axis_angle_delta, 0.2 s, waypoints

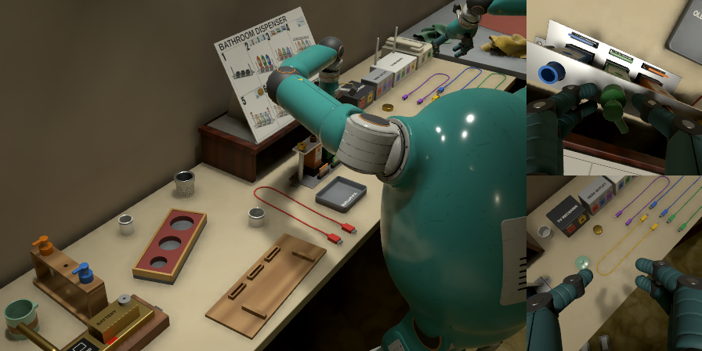R 559 -373 303, 55 -14 -82, -23 -97 0, 50, tips 0 -34 146, 12 33 147, -12 33 147. L 566 29 132, -2 -1 -100, -76 65 1, 40, tips 0 29 146, 12 -28 146, -12 -28 146. Base. Camera -800 839 969, 77 -34 -54, -40 -92 0

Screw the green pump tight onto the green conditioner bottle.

right position: 0.0 0.0 0.0; gripper: 5.0; thumb: 0.0 0.0 0.0; index: 0.0 0.0 0.0; middle: 0.0 0.0 0.0
left position: -0.1 -0.1 0.1; rotation: 0.00 0.00 1.00 21.5; gripper: 4.1; thumb: 0.0 0.1 0.0; index: 0.0 -0.1 0.0; middle: 0.0 -0.1 0.0
base: 0.0 0.0 0.0
